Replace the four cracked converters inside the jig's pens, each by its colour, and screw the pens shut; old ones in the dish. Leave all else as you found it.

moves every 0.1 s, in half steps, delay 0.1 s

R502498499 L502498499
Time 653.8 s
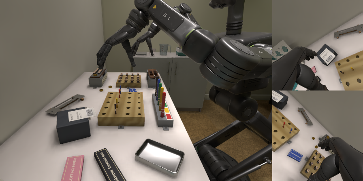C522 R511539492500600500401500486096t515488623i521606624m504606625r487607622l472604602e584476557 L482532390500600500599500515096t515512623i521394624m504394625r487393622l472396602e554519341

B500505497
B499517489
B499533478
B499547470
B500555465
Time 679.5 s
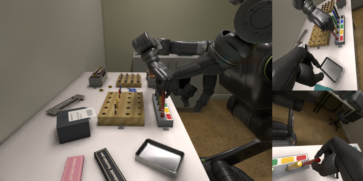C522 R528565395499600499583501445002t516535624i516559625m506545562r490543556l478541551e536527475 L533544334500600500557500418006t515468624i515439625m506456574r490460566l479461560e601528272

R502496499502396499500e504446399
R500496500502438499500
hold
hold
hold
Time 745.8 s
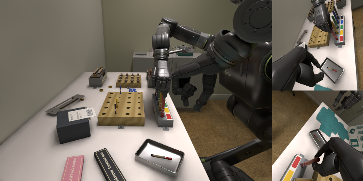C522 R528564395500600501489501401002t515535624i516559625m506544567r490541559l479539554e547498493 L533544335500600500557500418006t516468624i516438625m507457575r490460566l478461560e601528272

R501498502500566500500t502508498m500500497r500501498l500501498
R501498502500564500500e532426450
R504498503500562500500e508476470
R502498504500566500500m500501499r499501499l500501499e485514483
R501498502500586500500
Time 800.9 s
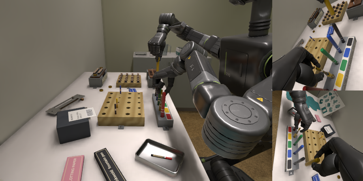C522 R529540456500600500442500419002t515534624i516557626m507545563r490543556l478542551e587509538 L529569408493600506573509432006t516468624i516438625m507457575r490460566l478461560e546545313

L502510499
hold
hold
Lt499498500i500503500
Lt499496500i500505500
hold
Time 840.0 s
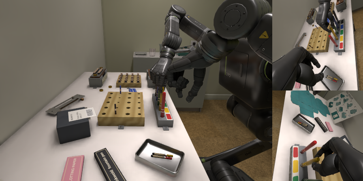C522 R528565409500600501440501420003t515534624i516559625m506546563r490542557l478541552e557485500 L533544349500600500557500418006t515468624i516438625m506456574r490460566l479461559e589532275

R503498501498586501500e464532470
R503498501498602501500
R504498498501610502500
R504498498501616502500e478470382
R502498499501620502500
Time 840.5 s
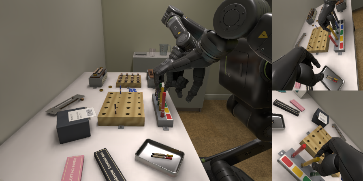C522 R528565409501600500401501490003t515534624i516559625m506546562r490543556l478542551e551487489 L533544349500600500557500418006t515468624i516438625m506456574r490460566l479461559e589531275

R502498499501616502500e489488386
R503498501500618500500
R503498501500618500500
R502498499500618500500e476546434
R502498499502608499500t501506498i501495498e463578458
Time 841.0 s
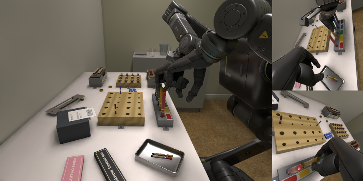C522 R529565409500600499440501580003t515534624i516559625m506546562r490543556l478542551e547485462 L533544349500600500557500418006t515468624i516438625m506456574r490460566l479461559e589532275

R501498502502566499500t500502500i500498500e469566486
Rt500499500i500501500
R503498501499500503500t501498500i500501500
R503500501500486500500t501498500i500502500e504492498
R501498502500446500500t501498500i500502500e508478518
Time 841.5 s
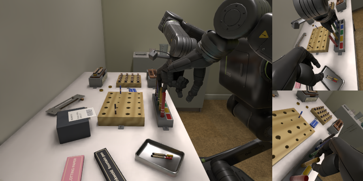C522 R529565409500600500474500597006t515533624i516561625m506546562r490543556l478542551e542496458 L533544349500600500557500418006t515468624i516438625m506456574r490460566l479461559e589531275

R501498502500408500500t500498500
R504498503500386500500m500500501e510476564
R504498503500382500500i500501500m500500502r500497503l500500503
R504496503500384500500m500499504r500498506l500499504
R503498501500382500500m500499506r500499505l501497506e513508609
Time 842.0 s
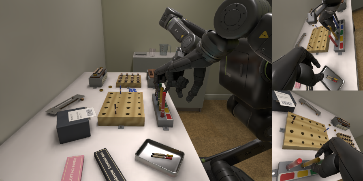C522 R528565409500600500410500544009t515530624i516563626m506545564r490541557l478542552e544491469 L533544349500600500557500418006t515468624i516438625m506456574r490460566l479461559e589532275

R501498502498384501500m500497506r500500503l500499503
R501498502498384501500m500499507r500500502
R504498503500392500500i499500500m500500505r500500502l500500502e526536603
R501498502500396500500r500500502
R501498502499406498500m500500502r500500502e523528564
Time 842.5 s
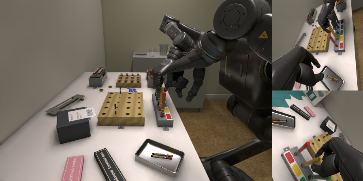C522 R529565409500600501415500448008t515530624i515563626m506543573r490540563l478540557e549497497 L533544349500600500557500418006t515468624i516438625m506456574r490460566l479461559e589532275

R499498503497416499500r500500502
R501498502497420499500m500500501r500500502l501500501
R500498500498424501500
R500498500500424500500e481580507
R501498502500422500500l500499501e473604495
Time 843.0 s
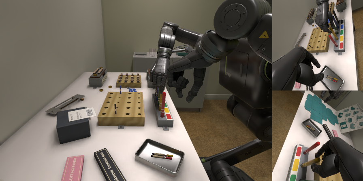C522 R528564409500600500472500404008t515530624i515563626m506543574r490540566l479540559e552505508 L533544349500600500557500418006t515468624i516438625m506456574r490460566l479461559e589531275

R502500504500408500500e465614472
R501498502500394500500
R503500501500384500500
R500496500499382503500
R503498501499380503500e464502400
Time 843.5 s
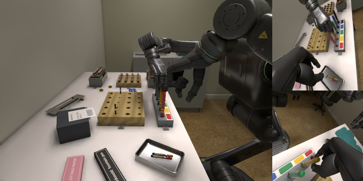C522 R528565409500600500556500417008t515530624i515563626m506543574r490540566l479539560e543527499 L533544349500600500557500418006t515468624i516438625m506456574r490460566l479461559e589532275

R503498501501382502500e469484395
R503498501503382501500e476462396
R501500502503384501500e485438401
R499498503501418502500e495440432
R500496504501464502500
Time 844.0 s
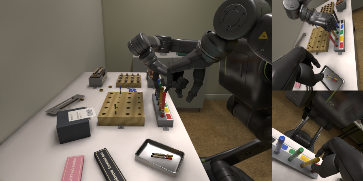C522 R529565408501600499600499504008t515530624i515563626m506543574r490540566l479539560e537522474 L533545349500600500557500418006t515468624i516438625m506456574r490460566l479461559e589532275

hold
hold
hold
R502498499
hold
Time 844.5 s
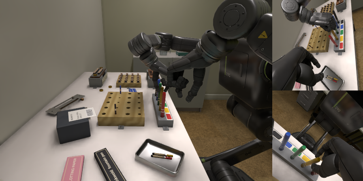C522 R528565409500600500599500511008t515530624i515563626m506543574r490540566l479539560e537518471 L533544349500600500557500418006t515468624i516438625m506456574r490460566l479461559e589532275

R504498498
hold
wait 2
Rt500504500i501495500
R501498502500502500500t500505500i501494500
R501498502500504500500i501494500
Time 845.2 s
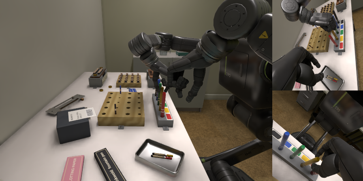C522 R529565408500600500599500511007t515531624i515563626m506543574r490540566l479539560e537518470 L533544349500600500557500418006t515468624i516438625m506456574r490460566l479461559e589532275

R501498502500514500500t500501500i500498500
R504498503500550500500t501504499i501494498m500500499l500500499e505500540
R504500503500588500500t501507498i501491497m500500497r500500497l501500497
R502498504500612500500t501508497e519498597
R502498504498618501500t501509497m500500497r500500497e528486604
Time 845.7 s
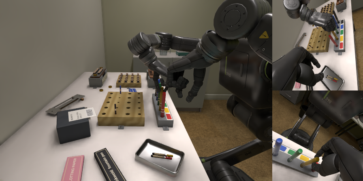C522 R529565408500600500599500487003t515533625i516559626m506543574r490540566l478539559e538518478 L533544348500600501557500418006t515468624i516438625m506456574r490460566l479461559e589531275

R502498504498618501500m500500497r500500497l501500497
R504496503498618501500m500500497e543468592
R503498501498612501500m500500497r500500497
R503498501498606501500m500500497r500500497l500500498e543432550
R504498500497594499500e540416530
